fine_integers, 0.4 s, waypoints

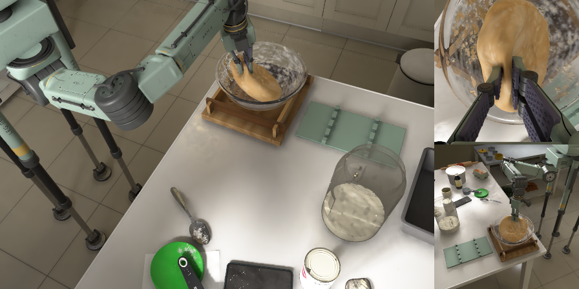R 612 383 161, 10 12 -99, 62 77 15, 12. Base. Camera 1069 -302 912, -39 45 -81, 81 58 -6
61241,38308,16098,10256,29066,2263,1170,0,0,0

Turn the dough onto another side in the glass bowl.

61456,38694,21921,10407,29605,29,724,3,6,3
